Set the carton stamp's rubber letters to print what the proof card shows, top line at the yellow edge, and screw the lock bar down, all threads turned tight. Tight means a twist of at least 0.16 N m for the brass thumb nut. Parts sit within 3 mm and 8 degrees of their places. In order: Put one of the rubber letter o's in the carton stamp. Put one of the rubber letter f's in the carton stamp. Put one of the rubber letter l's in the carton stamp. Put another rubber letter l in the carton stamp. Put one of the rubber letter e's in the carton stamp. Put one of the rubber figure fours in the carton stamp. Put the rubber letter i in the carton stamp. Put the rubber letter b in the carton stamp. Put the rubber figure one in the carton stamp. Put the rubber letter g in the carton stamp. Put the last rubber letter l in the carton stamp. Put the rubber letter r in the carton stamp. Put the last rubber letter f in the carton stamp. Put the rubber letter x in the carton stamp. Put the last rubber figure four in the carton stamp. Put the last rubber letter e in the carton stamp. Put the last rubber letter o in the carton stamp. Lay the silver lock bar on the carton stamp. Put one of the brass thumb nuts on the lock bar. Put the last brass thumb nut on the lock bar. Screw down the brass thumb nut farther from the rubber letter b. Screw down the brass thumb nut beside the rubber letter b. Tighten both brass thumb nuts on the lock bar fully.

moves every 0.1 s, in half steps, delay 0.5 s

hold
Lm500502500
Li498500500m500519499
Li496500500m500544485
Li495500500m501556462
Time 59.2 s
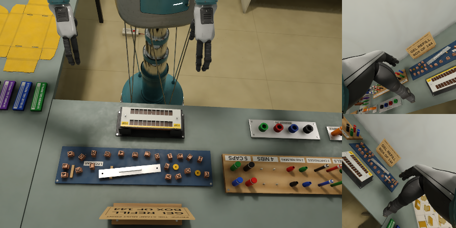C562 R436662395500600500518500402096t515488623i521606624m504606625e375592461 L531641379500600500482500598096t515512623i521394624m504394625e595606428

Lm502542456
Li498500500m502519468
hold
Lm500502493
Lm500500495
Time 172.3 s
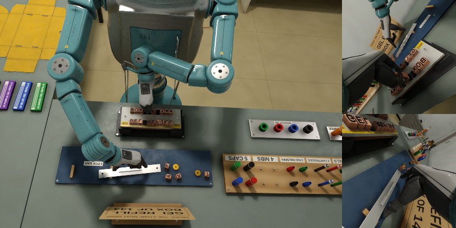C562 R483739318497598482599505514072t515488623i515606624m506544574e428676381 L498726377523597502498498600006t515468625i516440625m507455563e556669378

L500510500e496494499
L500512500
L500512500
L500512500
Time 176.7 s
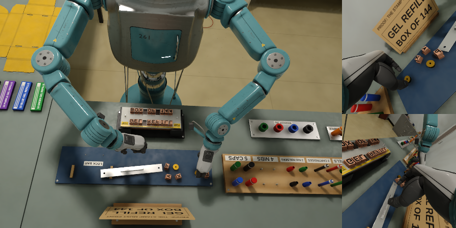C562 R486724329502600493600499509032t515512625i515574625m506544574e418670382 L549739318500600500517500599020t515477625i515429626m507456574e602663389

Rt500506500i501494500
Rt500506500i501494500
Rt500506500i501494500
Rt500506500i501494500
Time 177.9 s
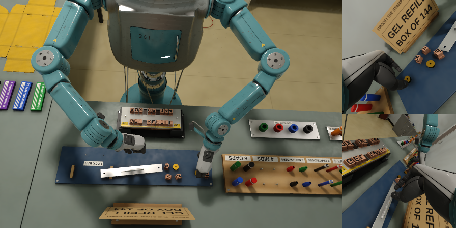C562 R486724329502600493600499509002t515531625i517553626m506544574e418670382 L549739318500600500517500599020t515477625i515429626m507456574e602663389

R496534478493498505500t500482500i499520500 L506504494
R495536474493496505500t500481500i499519500 L505502496
R497536474493496505500t500481500i500518500
R497538474491498503500t500481500i500518500
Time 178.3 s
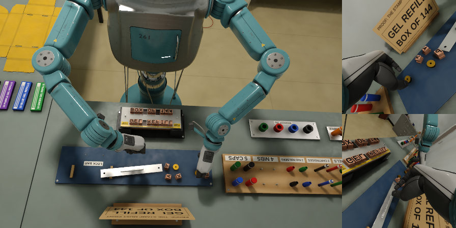C562 R486725329502600493600499509002t515533624i516557625m506544574e418671382 L549739317500600500517500599020t515477625i515429626m507456574e602663389

R495536474491498503500t500482500i500514500
R497528480t500484498i500514498
R497520486497498503500i500509498
R500510494
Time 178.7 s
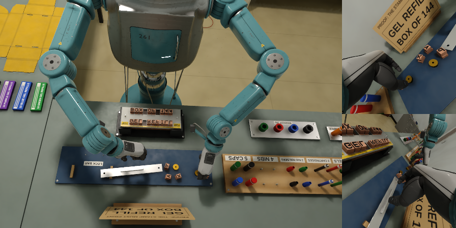C562 R485732324499599488599502512036t515512625i515582625m506544574e422673381 L550740316500600500517500599020t515477625i515429626m507456574e602663389

R499502498498500501500
R500500500
hold
hold
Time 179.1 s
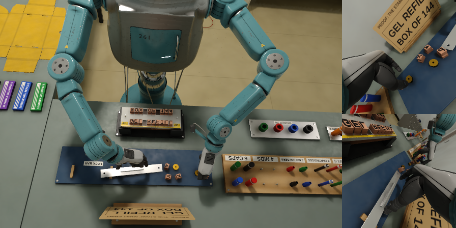C562 R485738319497599484599505513067t515491624i515602625m506544574e428676381 L550740316500600500517500599020t515477625i515429626m507456574e602663389

hold
hold
hold
hold
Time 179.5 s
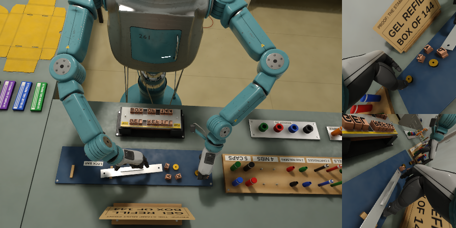C562 R484739318497598483599506513072t515488623i515605624m506544574e429676381 L550740316500600500517500599020t515477625i515429626m507456574e602663389

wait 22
R496508499502500495500t500504501i500496501
R494518500503500490500t500503501i500498501
R494528500503500490500
R496532501t500506501i500493501
R498528501501500497500t500508501i500493501
R500522500i500494500
R500512500t500505500i500498500
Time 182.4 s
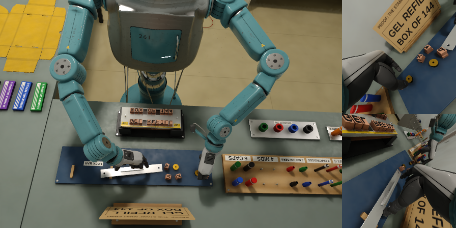C562 R484740318499599484599503513069t515489623i515603624m506544574e430677381 L550740316500600500517500599020t515477625i515429626m507456574e602663389

Rt500502501i500496501
Rt500508502i500492502m500500498
Rt501513502i501487502m500500497
Rm500500497
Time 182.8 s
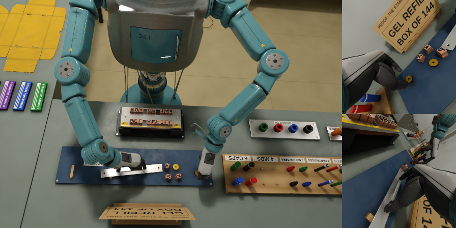C562 R484746318503599485599499513059t515496625i515597625m506544574e432681382 L550740316500600500517500599020t515477625i515429626m507456574e602663389

Rm500500497
Rm500500497
Rm500500497
Rm500500497
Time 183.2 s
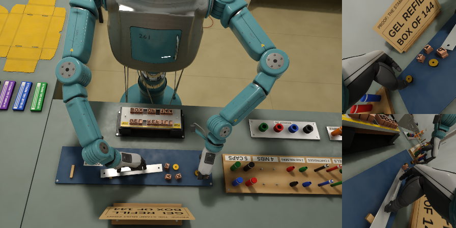C562 R484746318503599485599499513059t515495625i515596626m506544573e433681382 L550740316500600500517500599020t515477625i515429626m507456574e602663389

R498504501
R498492501m500500497
R500474500
R503440501t500512501m500500497e470468494
R506412511504502501500i500495500m500501498e459454492 L500500500
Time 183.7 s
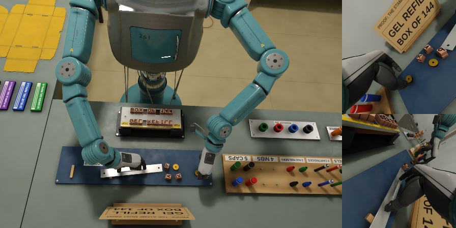C562 R484746318503599485599499513058t515496625i515596626m506544569e433681382 L550740316500600500517500599020t515477625i515429626m507456574e602663389

R514404539511504500500t500505500i500496500m500501498
R518428555513506502500t499494498i499507498m500500510
R511464536t499496499i499504499
Rt499497499i499502499
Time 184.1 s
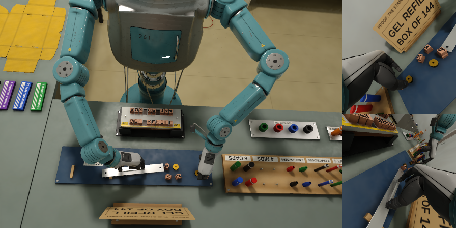C562 R484743318503599485599499513045t516505626i516587627m506544565e431680382 L550740316500600500517500599020t515477625i515429626m507456574e602663389

Rt500503500i500497500
R500500500500500500500
Rt500503500i500497500
Rt500503500i500497500
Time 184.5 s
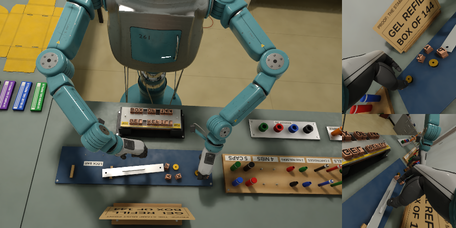C562 R486726326502600491599499510043t516507625i515586626m507544569e421672381 L550740316500600500517500599020t515477625i515429626m507456574e602663388

Ri500497500
Rt500502500i500496500
Rt500502500i500496500
Rt500503500i500496500
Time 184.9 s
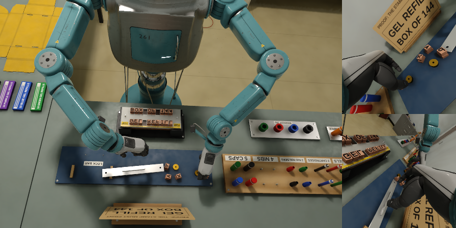C562 R487725327502600491600499510042t515508625i515585626m506544574e420671382 L550740316500600500517500599020t515477625i515429626m507456574e602663388

Ri500495500
Rt500503500i500495500
Rt500503500i500494500
Rt500504500i500494500
Rt500504500i500493500
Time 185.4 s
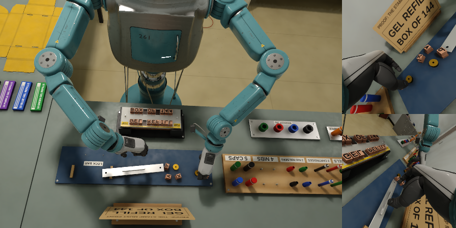C562 R486725327502600491600499510037t515511625i515581626m506544574e420671382 L550740316500600500517500599020t515477625i515429626m507456574e602663388

Rt500505500i500493500
Rt500505500i500493500
Rt500505500i500493500
Rt500506500i500493500
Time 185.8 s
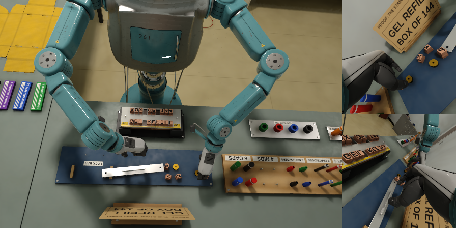C562 R486725327502600491600499510031t515514625i515575626m506544574e420671382 L550740316500600500517500599020t515477625i515429626m507456574e602663388

Rt500506500i501493500
Rt500506500i501493500
Rt500506500i501493500
Rt500506499i501493499
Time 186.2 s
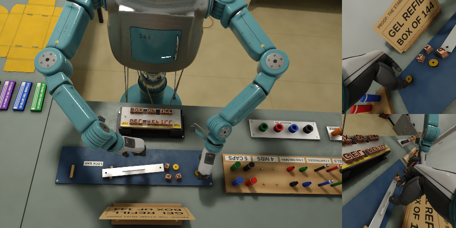C562 R487725327502600491600499510021t515519625i515567626m506544574e420671382 L550740316500600500517500599020t515477625i515429626m507456574e602663388

Rt500506499i501494499
Rt500506499
Rt500504500
Rt500504500i500499500
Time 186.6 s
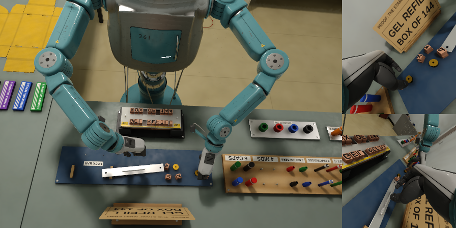C562 R487725327502600491600499510011t515525625i516558626m506544574e420671382 L550740316500600500517500599020t515477625i515429626m507456574e602663388

R499502498t500500501i499507500
R500512494498500501500t500493500i498515500
R500522487496498501500t500487500i498522501
R499534481495498504500t500483500i499521500
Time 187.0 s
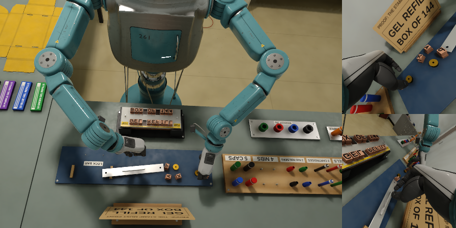C562 R487725327502600491600499510000t515532624i517551626m506544574e420671382 L550740316500600500517500599020t515477625i515429626m507456574e602663388

R500540477493496505500t500482500i500519500
R499544475491496505500t500482500i500517499
R499540475491498505500t500481500i500518500
R499530481493498505500t500481500i500518500
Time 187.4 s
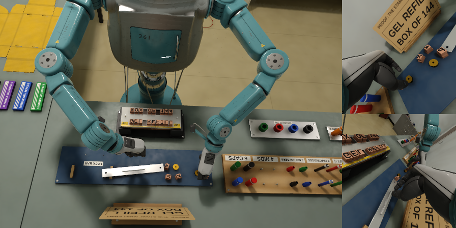C562 R486726326501600491600499510002t515533625i516556625m506544574e420672382 L550740316500600500517500599020t515477625i515429626m507456574e602663388

R500520489t500482499i500515500
R500510494t500487498i500512498
hold
R500500500
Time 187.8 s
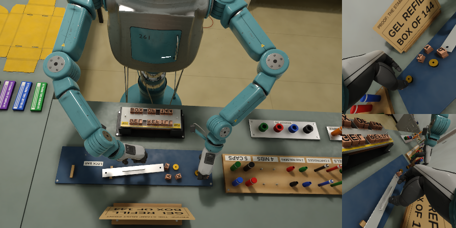C562 R486734321499599486599503512035t515513625i515581626m506544574e426675381 L550740316500600500517500599020t515477625i515429626m507456574e602663388

hold
Rt500499500
hold
hold
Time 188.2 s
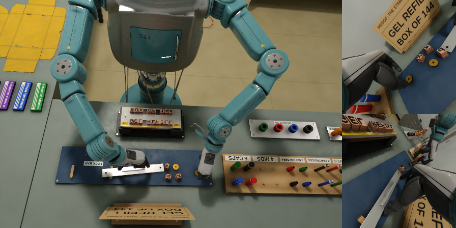C562 R486739318497599483599505513067t515491624i515602625m506544574e431677381 L550740316500600500517500599020t515477625i515429626m507456574e602663388

hold
hold
hold
hold
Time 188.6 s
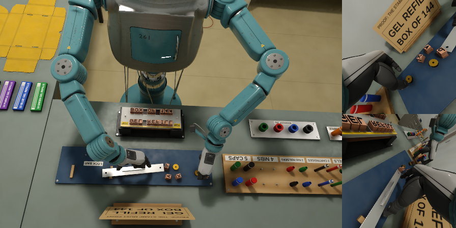C562 R486739318497599483599505513072t515488623i515606624m506544574e431677381 L550740316500600500517500599020t515477625i515429626m507456574e602663388

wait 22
Rt500503501i500497501
R500504500
R500508500i500498501
R500512500499500498500
R497510499
R497510499
R500510500
R501512502
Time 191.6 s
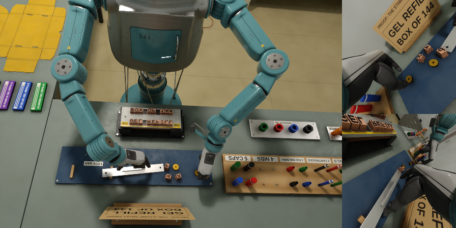C562 R486740318497599483599505513069t515490624i515603624m506544574e431677381 L550740316500600500517500599020t515477625i515429626m507456574e602663388

R500512500
R500510500502500499500
R500510500
R500510500
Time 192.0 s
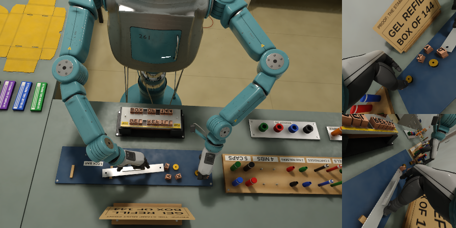C562 R486742318498599483599504513068t515490624i515603625m506544574e431678381 L550740316500600500517500599020t515477625i515429626m507456574e602663388

R497510499
R498510501
R500510500
R500510500
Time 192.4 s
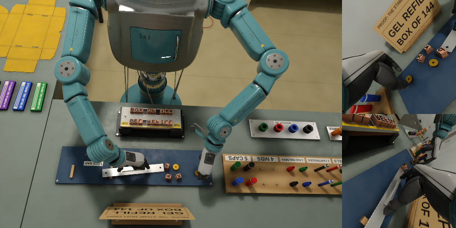C562 R486744318498599484599504513068t515490624i515603625m506544574e432679381 L550740316500600500517500599020t515477625i515429626m507456574e602663388

R500510500
R500510500
R500508500
R500500500
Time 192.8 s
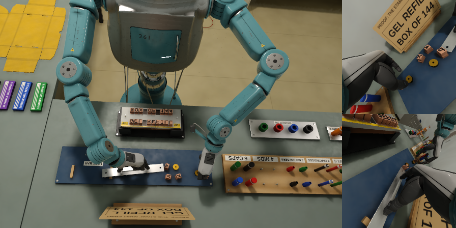C562 R486746318498599484599504513068t515490624i515603625m506544574e434680381 L550740316500600500517500599020t515477625i515429626m507456574e602663388

hold
hold
hold
Rt500502501
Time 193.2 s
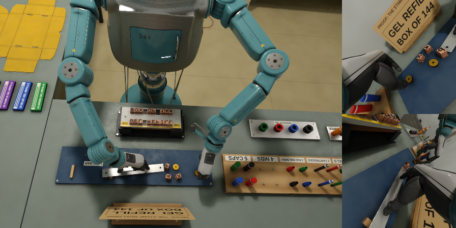C562 R486748318498599484599504513069t515490624i515603625m506544574e435681382 L550740316500600500517500599020t515477625i515429626m507456574e602663388

hold
Rt500504501i500495501
Rt500506501
hold
Rt500502501i500503500
R497502499t500506502i500499500m500499499
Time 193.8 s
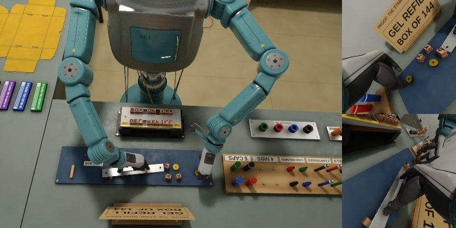C562 R486748318498599484599504513068t515490624i515603625m506544574e435681382 L550740316500600500517500599020t515477625i515429626m507456574e602663388

Rt500507502i500497501m500500497
Rt500507502i500494502
Rt500507501i500493501m500500497
Rt501508502i501492502m500500497
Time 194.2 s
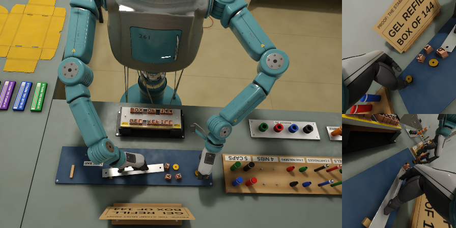C562 R486747318498599484599504513064t515492624i515598626m506544574e435681382 L550740316500600500517500599020t515477625i515429626m507456574e602663389

Rt501510502m500500497
Ri500494501m500500497
Rm500500497
Rt500511502i500492502m500500497
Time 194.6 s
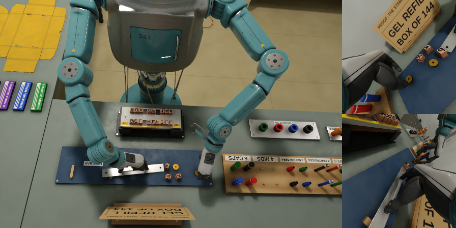C562 R485747318498599484599504513062t515494625i515599626m506544572e435681382 L550740316500600500517500599020t515477625i515429626m507456574e602663388

hold
Rt500513502i500492501m500500497
hold
hold
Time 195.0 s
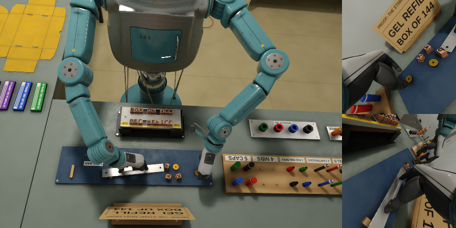C562 R486747318498599484599504513061t515494625i515597626m507544568e435681382 L550740316500600500517500599020t515477625i515429626m507456574e602663388

Rt501511502i500490502m500501499
hold
hold
R500502500
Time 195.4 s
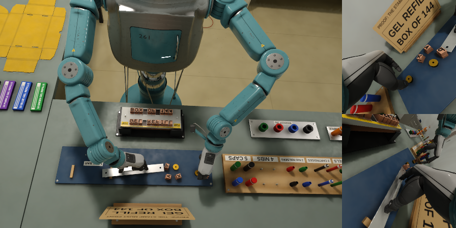C562 R486747318498599484599504513061t515495625i515597626m507544565e435681382 L550740316500600500517500599020t515477625i515429626m507456574e602663388

hold
R500500500
R500498500
R502496499
R502494499
